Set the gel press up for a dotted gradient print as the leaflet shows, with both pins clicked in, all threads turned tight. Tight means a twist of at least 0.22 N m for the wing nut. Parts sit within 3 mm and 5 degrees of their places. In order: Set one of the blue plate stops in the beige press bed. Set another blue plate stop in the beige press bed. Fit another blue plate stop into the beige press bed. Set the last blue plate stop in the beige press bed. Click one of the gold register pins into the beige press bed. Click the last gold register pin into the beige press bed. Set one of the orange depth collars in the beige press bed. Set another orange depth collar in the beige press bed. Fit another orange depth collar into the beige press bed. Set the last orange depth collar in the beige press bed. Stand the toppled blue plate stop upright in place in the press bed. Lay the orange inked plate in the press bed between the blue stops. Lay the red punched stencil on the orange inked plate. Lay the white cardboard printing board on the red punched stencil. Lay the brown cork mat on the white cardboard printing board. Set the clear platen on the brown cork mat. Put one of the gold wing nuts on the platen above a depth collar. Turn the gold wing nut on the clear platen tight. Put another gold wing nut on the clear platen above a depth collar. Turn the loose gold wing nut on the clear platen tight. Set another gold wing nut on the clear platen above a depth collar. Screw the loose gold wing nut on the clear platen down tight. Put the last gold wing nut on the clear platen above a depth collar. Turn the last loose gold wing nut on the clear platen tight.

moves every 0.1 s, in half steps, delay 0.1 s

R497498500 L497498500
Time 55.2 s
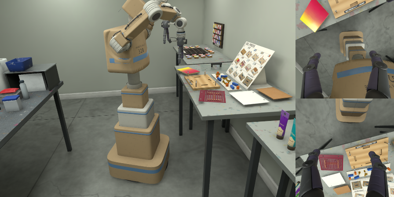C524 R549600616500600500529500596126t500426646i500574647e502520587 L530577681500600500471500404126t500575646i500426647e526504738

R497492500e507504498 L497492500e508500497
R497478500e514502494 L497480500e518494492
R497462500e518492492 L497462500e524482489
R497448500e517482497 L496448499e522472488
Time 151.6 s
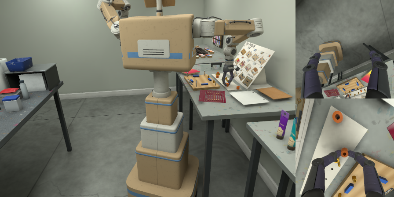C524 R634651620500600500412500453014t500484645i500515646e650551578 L448582716500600500547500588126t500575646i500426647e420505669

R494418497i500488496
R476418500501506501500i500487495
R446440499500512500500
R421466500500518500500t500509497
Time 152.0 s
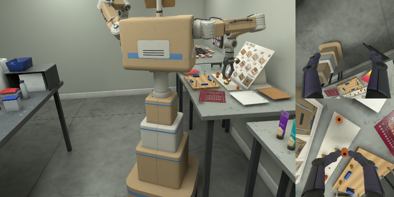C524 R632637620500600501411501454014t500484645i500515646e651544575 L448582715500600500547500588126t500575646i500426647e420505669

R414484502499518501500
R426500500499516501500
R449512499499512501500
R472514498t500506498i500491497
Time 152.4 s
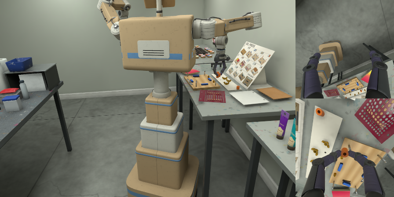C524 R617633620501600501406501465014t500484645i500515646e649543584 L447582716500600500547500588126t500575646i500426647e420505669

R489508498t500503499i500494498
hold
hold
Ri500494498
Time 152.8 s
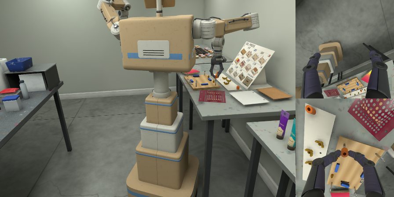C524 R613635620500600500405500468015t500483646i500515646e648544587 L448582716500600500547500588126t500575646i500426647e420505669

hold
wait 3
R500504500
R500510500
R500514500
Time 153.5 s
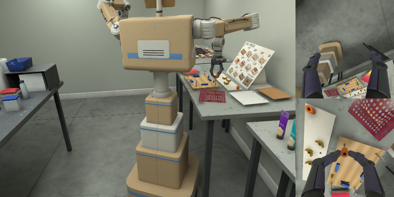C524 R613635620500600500405500468015t500483646i500515646e648544587 L448582716500600500547500588126t500575646i500426647e420505669

R500514497
R500520497
R500528497
R499534499e494512516
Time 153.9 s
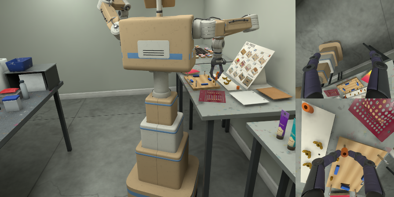C524 R613639620500600500405500468015t500483646i500515646e648546588 L448582716500600500547500588126t500575646i500426647e420505669

R500534497e495512512
R500532497e495520509
R500528497500502500500
R499516499
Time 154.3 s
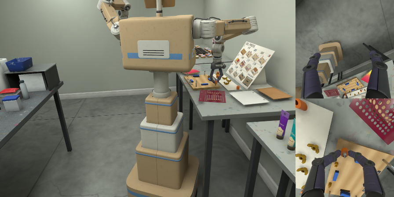C524 R613646620500600500405500468015t500483646i500515646e647550590 L448582716500600500547500588126t500575646i500426647e420505669

hold
hold
R500498497
Rt500503499i500496499
Rt500501500i500499500
